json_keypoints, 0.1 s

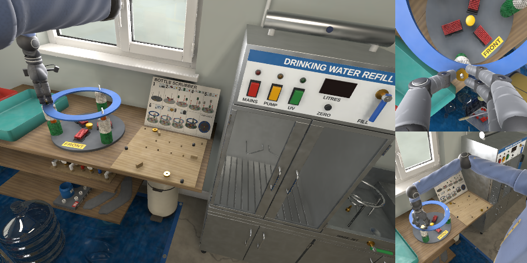R 792 68 218, 0 0 -100, -85 -52 0, 18, tips 0 -22 177, 15 19 178, -15 18 177. Base. Camera -155 -596 760, 82 -8 -57, -1 -99 11
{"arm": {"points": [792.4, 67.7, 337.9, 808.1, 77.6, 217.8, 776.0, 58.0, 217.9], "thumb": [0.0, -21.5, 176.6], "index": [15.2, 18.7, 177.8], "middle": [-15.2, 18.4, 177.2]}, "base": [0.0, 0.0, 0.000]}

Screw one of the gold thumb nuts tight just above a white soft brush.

{"arm": {"points": [791.9, 68.5, 338.2, 801.9, 69.9, 218.0, 779.2, 67.2, 218.3], "thumb": [0.0, -12.5, 173.4], "index": [15.2, 13.6, 176.1], "middle": [-15.2, 11.7, 174.8]}, "base": [0.0, 0.1, 0.000]}
